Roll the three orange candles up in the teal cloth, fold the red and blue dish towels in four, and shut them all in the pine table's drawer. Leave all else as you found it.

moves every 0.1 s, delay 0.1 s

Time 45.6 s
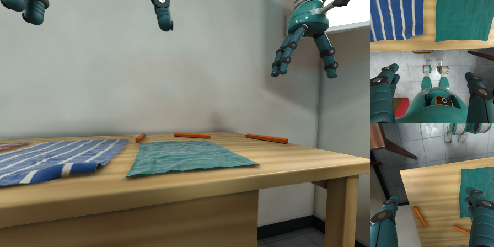C504 R572474343500600500401500484126t500425646i512574647m488574647e615438286 L475473297499600500599501517126t500575645i512426647m488426647e403429281 E490503

hold
R500498500 L500498500e501502503
R500492500e501500503 L500492499e501503507
R500484500e501498505 L500485499e502500508
R501478499501500500500e500492504 L500479500501500500500e503495507
R500473499e499488504 L500474500e505492506
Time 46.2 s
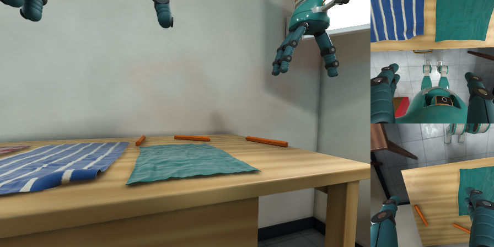C504 R573473342499600501401500484126t500425646i512574647m488574647e616442287 L475471296499600500599501517126t500575645i512426647m488426647e404434283 E490503

R500473499e498485503 L500473499e505489504
R500477500e498485502 L500477500e504487502
R500481500e499485501 L500482500e502486501
R500480500e499483500 L500480500e502484500
R500477500e499481500 L500477500e503483499
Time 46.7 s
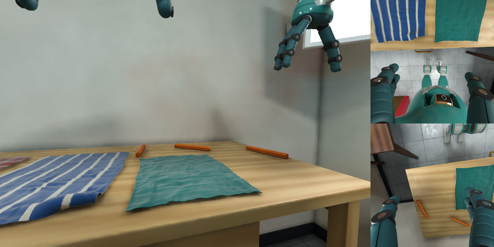C504 R573471341499600502401500483126t500425646i512574647m488574647e615444286 L475470295499600501599501517126t500575645i512426647m488426647e406438283 E490503

R500477500e498481500 L500477500501500500500e503483499
R500479500e499481499 L500479500e502483498
R500480500e499481499 L500480500e502483497
R500482500e499481498 L500481500e502483496
R500488501e499483498 L500487501499500500500e501486496
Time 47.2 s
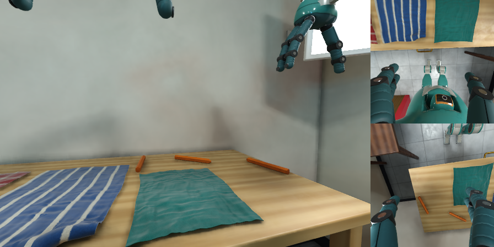C504 R573473339499600501401500483126t500425646i512574647m488574647e614448284 L475472293499600502599500517126t500575645i512426647m488426647e408442280 E490503

R500496502e499493501 L500495502498500500500e502496500
R499502502499500500500e499502503 L500501502e501505503
Le502505503
hold
hold
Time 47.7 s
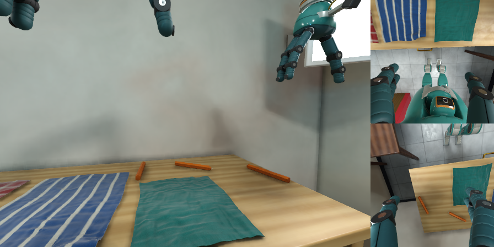C504 R573478339500600500401500483126t500425646i512574647m488574647e614451284 L476476293499600499599501517126t500575645i512426647m488426647e408447280 E490503

hold
E502507
E508530
E517562
E525592
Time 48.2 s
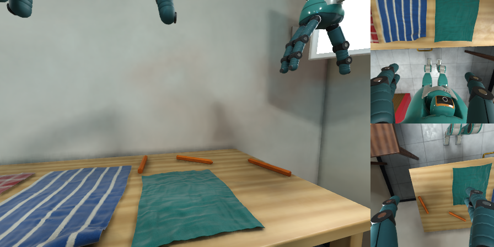C508 R575476337500600500401500485126t500425646i512574647m488574647e615450282 L477474293499600500599501515126t500575645i512426647m488426647e409445281 E491507

E530608
E528603
E522578
hold
hold
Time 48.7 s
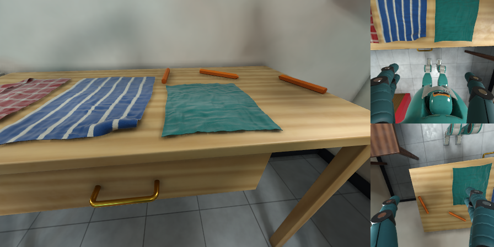C536 R589465326500600500400500499126t500425646i512574647m488574647e621439266 L486463296499600500600501501126t500575645i512426647m488426647e417434293 E499536

hold
hold
hold
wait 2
B502499501
B510496502
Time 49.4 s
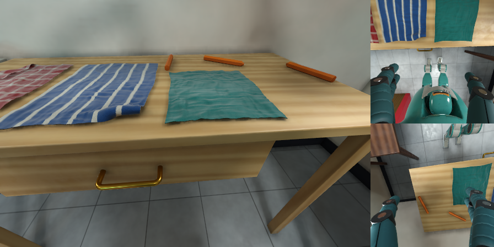C539 R590464325500600501400500500126t500425646i512574647m488574647e621438265 L486462296499600500600501500126t500575645i512426647m488426647e418434294 E500538

L500500501 B523492505
B535488508
B546484510
B553482511
B558480513
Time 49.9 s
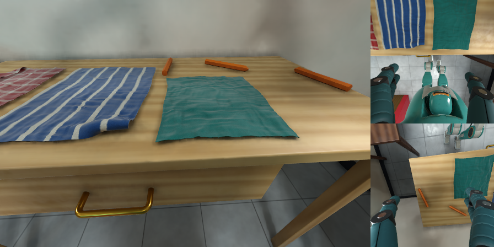C539 R590464325500600501400500500126t500425646i512574647m488574647e621438265 L486462296499600500600501500126t500575645i512426647m488426647e418434294 E500538

L500500501 B559480514
B558480513
B554481512
B547484510
R500499498 B537487508
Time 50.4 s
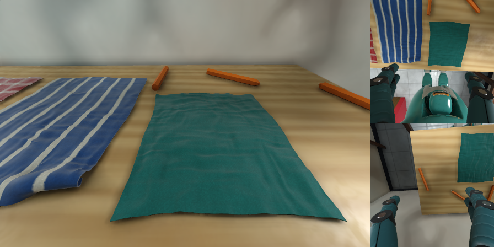C539 R590464325500600500400500500126t500425646i512574647m488574647e620438261 L486463296499600500600501500126t500575645i512426647m488426647e417433291 E500538

B526491506
B514495504
hold
hold
hold
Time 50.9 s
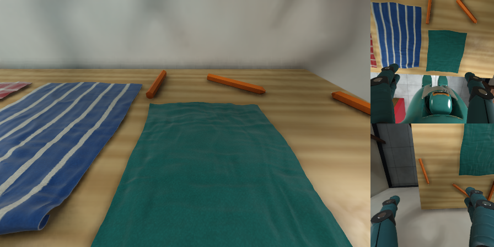C539 R590464325500600500400500500126t500425646i512574647m488574647e621438265 L486462296499600500600501500126t500575645i512426647m488426647e418433294 E500538

hold
hold
hold
hold
hold
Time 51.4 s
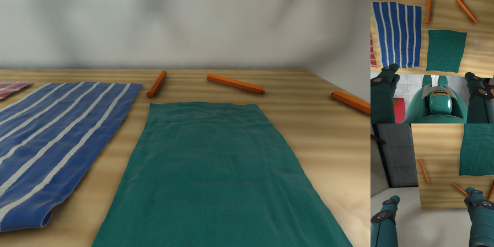C539 R590464325500600500400500500126t500425646i512574647m488574647e621438265 L486462296499600500600501500126t500575645i512426647m488426647e418434294 E500538

R497503502500499500500t500508500i500492500m500492500 L500503503t500492500i500509500m500509500
R494508504500497500500t500512500i500488500m500488500e498499502 L499508507t500488500i500512500m500512500e496499498
R489514506500494500500t500511500i500489500m500489500e497498503 L498514513500501500500t500489500i500511500m500511500e493499497
R485517508500493500500t500508499i500490499m500490499 L498517517t500491500i500511500m500511500e492497496
R482520510500492500500t500507500i500489500m500489500 L498520520t500493500i500511500m500511500e493496496
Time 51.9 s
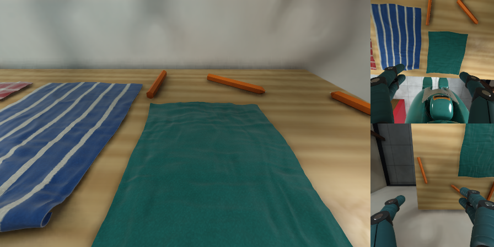C539 R587468327500600500400500494107t500437646i512561647m488561647e621438266 L486467300499600500600501499107t500563646i512439647m488439647e416433293 E500538

R481521511500491500500t500506500i500489500m500489500 L498521522500501500500t500494500i500511500m500511500e493496496
R481522511500491500500t500506500i500488500m500488500 L497522522t500494500i500511500m500511500e494503499
R481521511500491500500t500507500i500489500m500489500 L497521522500501499500t500494500i500511500m500511500e497509502
R481522511500491500500t500508500i500489500m500489500 L498522522t500493500i500511500m500511500
R481520512500491501500t500508500i500488500m500488500 L498521521501501500500t500492500i500511500m500511500
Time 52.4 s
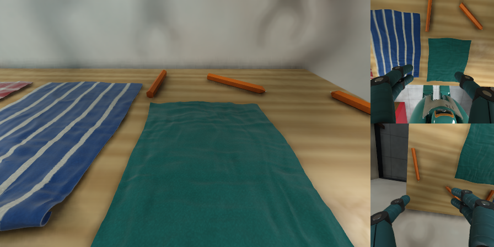C539 R577480333500600500403500478080t500447646i512544647m488544647e617442272 L484478312500600499600500498080t500553646i512456647m488456647e413434293 E500538

R482523511500491501500t500509500i500488500m500488500 L498523521501501500500t500491500i500512500m500512500
R481521511500491500500t500509500i500488500m500488500 L498522522t500491500i500512500m500512500
R481521511500491500500t500509500i500489500m500489500 L497522522500501500500t500491500i500511500m500511500
R481521511500491500500t500511500i500494500m500494500 L497522521t500490500i500506500m500506500
R482522511501491500500t500512500i500496500m500496500 L498522521500501500500t500489499i500504499m500504499
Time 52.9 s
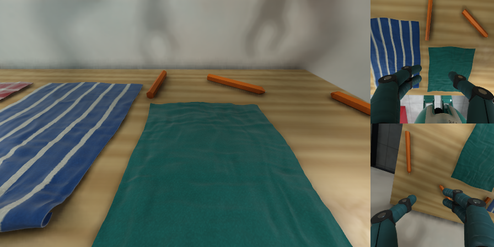C539 R566491339500600500408500461049t500461646i512527647m488527647e611447280 L483491323499600499600501496050t500540646i512472647m488472647e414442295 E500538

R481522511501491500500t500512500 L498522522501501500500t500488500
R481521511500491500500t500507498i500493498m500493498 L497522522501501499500t500496499i500505499m500505499
R481521511500491500500t500503500i500499500m500499500 L497521521500501499500t500488496i500512497m500512497
R481522511500491500500t500502500i500501500m500501500 L497521521500501500500t500496499i500501500m500501500
R482522511500491500500 L498522522t500487497i500506498m500506498
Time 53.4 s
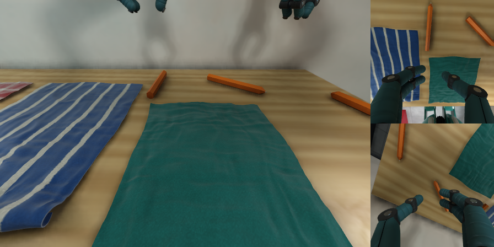C539 R556503346500600500416500446032t500473645i512522646m488522646e604452287 L481503335500600499600500494026t500525644i512481645m488481645e416449297 E500538

R482522511500491500500t500501500 L498523522501501500500t500502502i500494502m500494502
R481521511501491501500 L498522521
R481521510500491501500 L497522521500501500500
R482522510500492500500 L497522521500501500500
R483524510500492500500 L498524519501501500500
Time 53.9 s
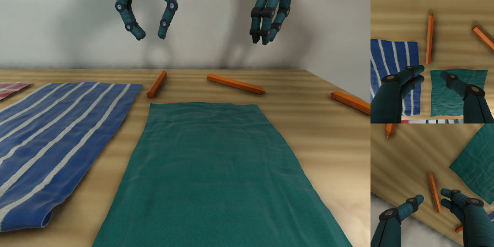C539 R545516352500600499427500432033t500474645i512524647m488524647e592460294 L480516348500600499600500492032t500525645i512476647m488476647e422457300 E500538

R485525509501493500500 L498525517501501500500
R486526508501494500500 L499526516
R487526507500494500500 L498527515500501500500
R488526507500494500500 L498526514
R489524507501495500500 L498524512
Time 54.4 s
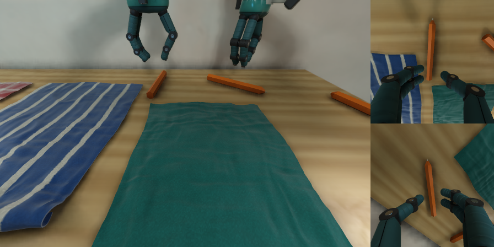C539 R538529356500600499435500424033t500474645i512524647m488524647e585466297 L479529355500600499600500490032t500525645i512476647m488476647e427463301 E500538

R492518505500496500500 L499518509
R495511503500497500500 L500511506
R497505502 L500506503
R499502500
L500500500
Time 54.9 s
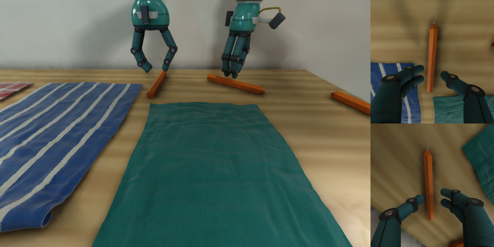C539 R535536358500600500440500420033t500474645i512524647m488524647e579471298 L478536359499600500599500490032t500525645i512476647m488476647e432468301 E500538

hold
R500501500 L500500500
R500505503 L500505501500501499500
R501511506 L499511502501502499500
R502516507500501500500 L499517502
R501519506 L499518501500501500500
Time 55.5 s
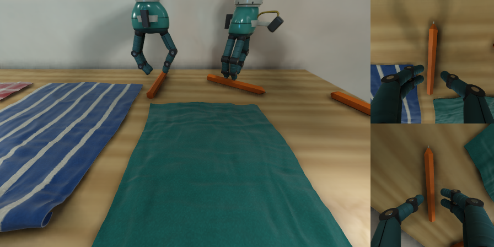C539 R535538359500600500439500420033t500474645i512524647m488524647e578472299 L478538359500600500599500489032t500525645i512476647m488476647e431470301 E500538

R500517503 L500517500
R500513501 L500513500
R500508500 L500508501
R500506500 L500505500
L500503500
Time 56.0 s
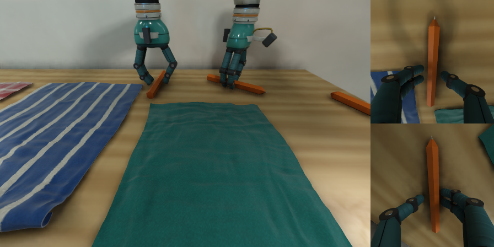C539 R536545361500600500439500421033t500475645i512524646m488524646e575476299 L478546360500600500599500488032t500525645i512476647m488476647e433474301 E500538

hold
hold
hold
L501500501
L501501501
Rt500499501i500500501m500500501 L500502501
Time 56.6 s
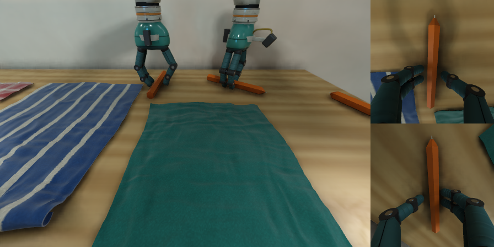C539 R536545361500600500439500421033t500475645i512524646m488524646e575476299 L478547360500600500599500488032t500525645i512476647m488476647e433474301 E500538

hold
L500502501
L500502501
L500502501
L500502501
Ri500501500
hold
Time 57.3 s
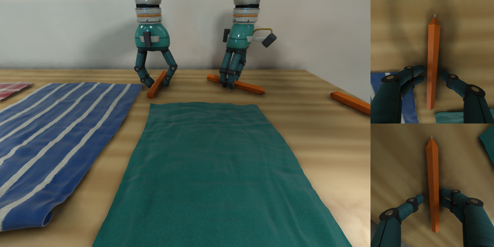C539 R536545361500600500439500421033t500475646i512524647m488524647e575476299 L478548360500600500599500488032t500525645i512476647m488476647e433475301 E500538

hold
Rt500505500i500495500m500495500 Lt500495500i500505500m500505500
hold
Rt500506500i500495500 Lt500495500i500505500m500505500
Rt500506500i500495500m500495500 Lt500495500i500505500m500505500
R500506499499500501500t500506500i500495500m500495500 Lt500495500i500505500m500505500
Rt500506500i500495500m500495500 Lt500495500i500505500m500505500
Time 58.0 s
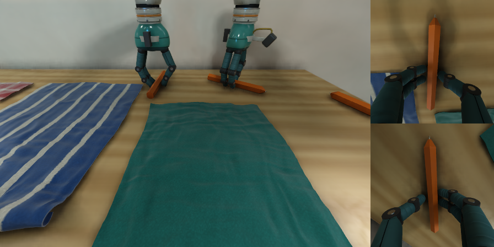C539 R536545362501600501439501421024t500478646i512519647m488519647e575476299 L478548360500600500599500488020t500518645i512481647m488481647e434475301 E500538

Rt500506499i500495500m500495500 Lt500500499i500501500m500502500
Rt500507499i500495500m500495500 Lt500496499i500504499m500503499
Rt500502499i500499500m500498500 Lt500492497i500507498m500506498
Rt500506498i500497499m500497499 Lt500488496i500509497m500508497
Rt500510496i500494497m500495497
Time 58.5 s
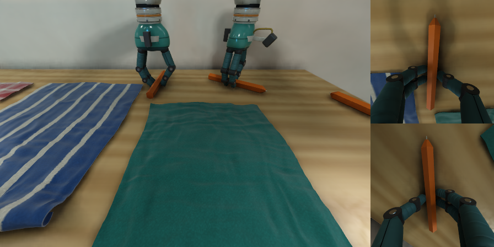C539 R536545362500600501439501421018t500479646i512514647m488514647e575476299 L478548360500600500599500488016t500516645i512483647m488483647e433474301 E500538

Rt500514495i500492497m500493497 Li500509497m500509497
Rm500493497
R499506497
Rt500512496
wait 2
R499501497 L500497499
R497496495499499500500 L499491498500498500500
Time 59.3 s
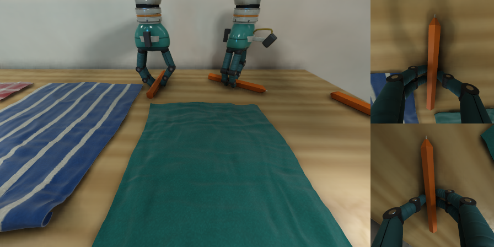C539 R536545362500600501439501421016t500480645i512513646m488514646e575476299 L478548360500600500599500488016t500516645i512483647m488483646e433475301 E500538

R494485491499497500500 L497482494500492500500
R489475487500494501500 L494475489500486500500
R483474479500491501500 L492476484500481500500
R478480472499489500500 L491480481499478500500
R474487468499488500500 L491488480499476499500
